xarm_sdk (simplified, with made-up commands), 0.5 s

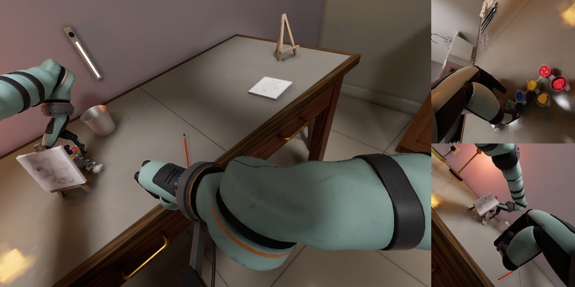R 406 254 102, 9 52 -85, 14 84 53, 0, tips 18 37 68, 15 40 104, 5 37 62. L 446 607 36, 0 -17 -98, 100 4 0, 23, tips 13 -15 104, 13 -64 105, 5 -37 63. Camera 310 45 364, 58 43 -69, 42 -89 -20
right.set_servo_cartesian([405.7, 253.5, 102.0, 148.0, 0.1, 170.3])
right.set_gripper_position(0)
right.move_thumb(17.9, 37.0, 67.5)
right.move_index(14.5, 39.6, 104.2)
right.move_middle(5.1, 36.8, 62.4)
left.set_servo_cartesian([446.2, 606.5, 36.1, -179.8, 10.0, 92.6])
left.set_gripper_position(242)
left.move_thumb(12.8, -14.8, 104.4)
left.move_index(12.6, -63.7, 105.1)
left.move_middle(4.8, -37.0, 62.7)

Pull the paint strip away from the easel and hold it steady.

right.move_thumb(17.8, 37.1, 67.6)
right.move_index(14.2, 39.4, 105.0)
right.move_middle(5.0, 36.1, 62.3)
left.set_servo_cartesian([446.6, 606.9, 11.2, -179.8, 10.1, 92.1])
left.set_gripper_position(238)
left.move_thumb(12.9, -14.7, 104.4)
left.move_index(12.9, -63.5, 105.3)
left.move_middle(4.8, -37.0, 62.8)
